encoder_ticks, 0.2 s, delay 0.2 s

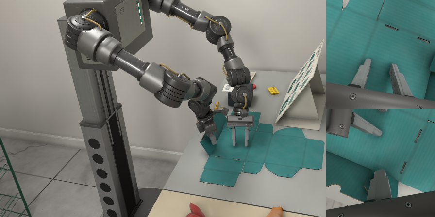R joints 64 9 -111 86 -52 -31 125, 448 -34 49, 17 14 -98, 58 -82 -1, 0. L joints 65 6 -124 55 -21 10 66, 550 16 18, 7 -47 -88, -99 -14 0, 39. Torso joints 919. Base. Camera 890 -1364 1031, -39 78 -49, 92 38 -12
2775,2150,788,3027,1462,1692,3476,0,2787,2111,642,2674,1807,2161,2799,39,919,0,0,2048

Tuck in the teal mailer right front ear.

2782,2129,802,2972,1459,1727,3450,0,2773,2098,637,2643,1808,2174,2795,40,919,0,0,2048
